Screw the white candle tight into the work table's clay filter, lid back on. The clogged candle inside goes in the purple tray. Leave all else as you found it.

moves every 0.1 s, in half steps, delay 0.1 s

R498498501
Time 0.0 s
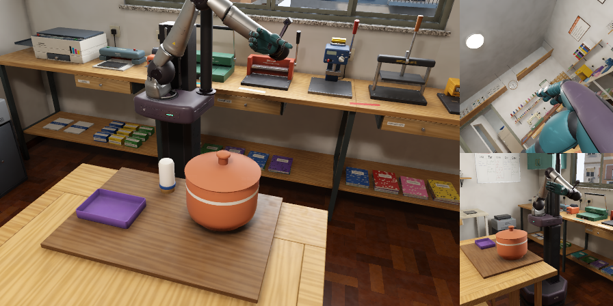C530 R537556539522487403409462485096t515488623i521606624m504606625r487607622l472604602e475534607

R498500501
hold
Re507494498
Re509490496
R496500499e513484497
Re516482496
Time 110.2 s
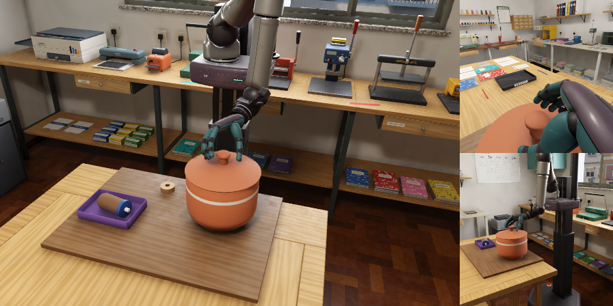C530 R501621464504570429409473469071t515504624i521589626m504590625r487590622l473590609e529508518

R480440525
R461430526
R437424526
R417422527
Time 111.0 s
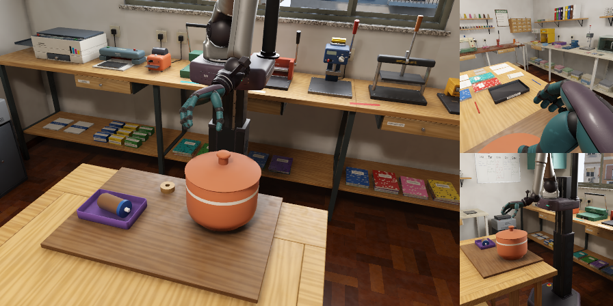C530 R484600471504570429409473469071t515504624i521589626m504590625r487590622l473590609e514488533

R476480508
hold
hold
hold
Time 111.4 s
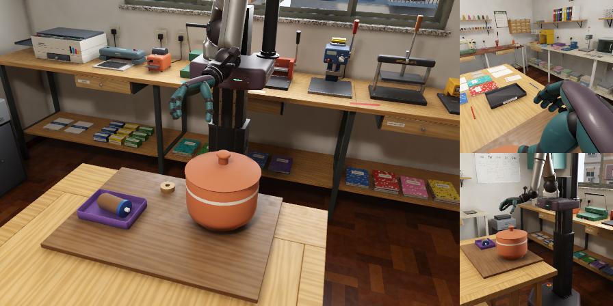C530 R478595472504570429409473469071t515504624i521589626m504590625r487590622l473590609e510484538

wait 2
R498498506
hold
R496498505
R497498503
hold
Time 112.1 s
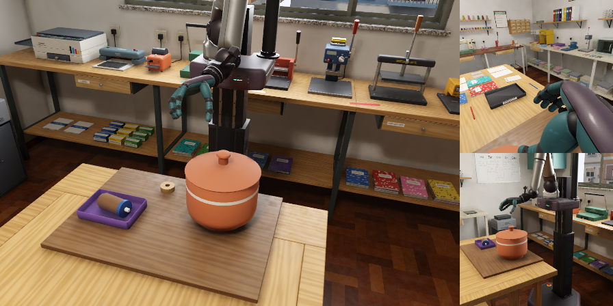C530 R478595473504570429409473469071t515504624i521589626m504590625r487590622l473590609e510484538

hold
hold
hold
hold
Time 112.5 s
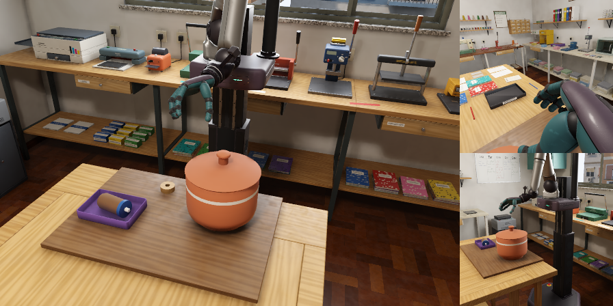C530 R478595473504570429409473469071t515504624i521589626m504590625r487590622l473590609e510484538

hold
hold
hold
hold
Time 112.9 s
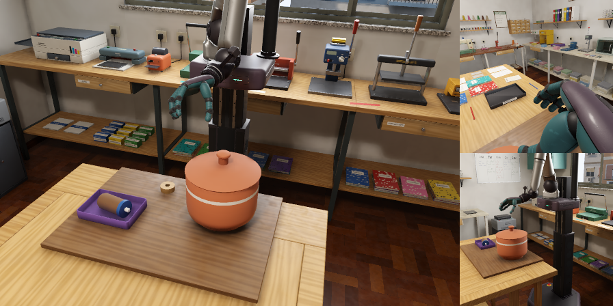C530 R478595473504570429409473469071t515504624i521589626m504590625r487590622l473590609e510484538

done
